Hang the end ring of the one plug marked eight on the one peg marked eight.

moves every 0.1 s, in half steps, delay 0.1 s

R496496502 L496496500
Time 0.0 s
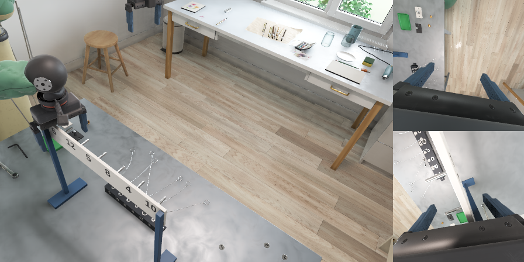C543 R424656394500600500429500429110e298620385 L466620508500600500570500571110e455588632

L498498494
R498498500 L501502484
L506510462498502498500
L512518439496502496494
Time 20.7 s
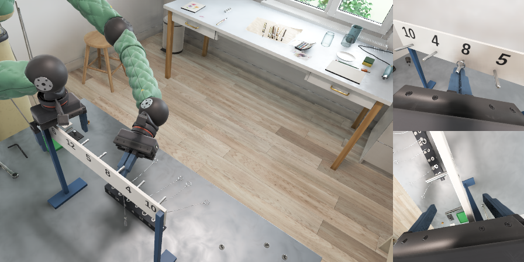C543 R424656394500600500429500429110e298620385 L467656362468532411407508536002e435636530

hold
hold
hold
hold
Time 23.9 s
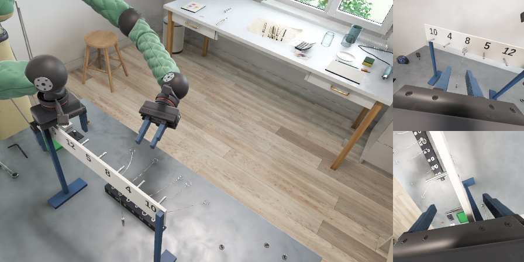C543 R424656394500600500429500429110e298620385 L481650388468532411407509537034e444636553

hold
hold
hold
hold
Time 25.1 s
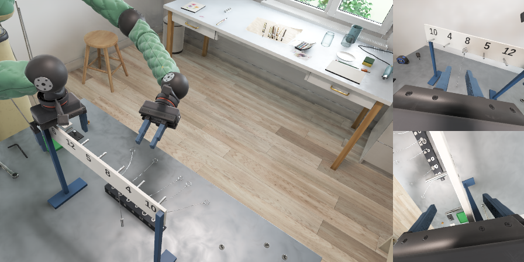C543 R424656394500600500429500429110e298620385 L481649388468532411407509537034e444636553

hold
hold
hold
hold
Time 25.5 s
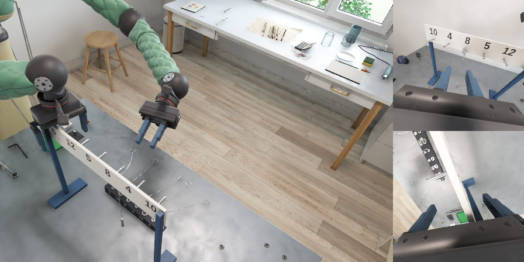C543 R424656394500600500429500429110e298620385 L480649388468532411407509537034e444636553

hold
hold
hold
hold
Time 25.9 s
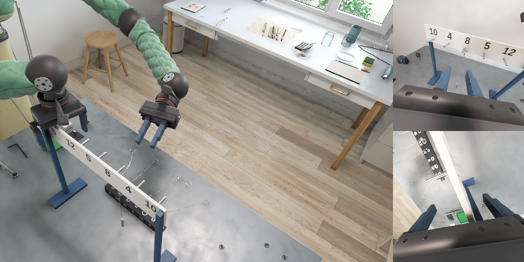C543 R424656394500600500429500429110e298620385 L480649388468532411407509537034e444636553

done
